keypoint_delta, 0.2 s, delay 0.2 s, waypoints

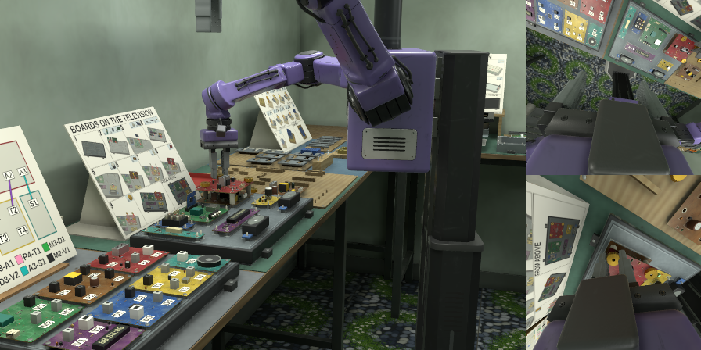R -118 380 1792, 0 100 0, 95 0 31, 21. L -106 -13 1342, 0 100 0, 13 0 99, 94. Base. Camera 1275, 0 21 98, 100 -1 0

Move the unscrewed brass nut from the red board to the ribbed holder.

R499500500535500491464500505 L500501500 B500500500
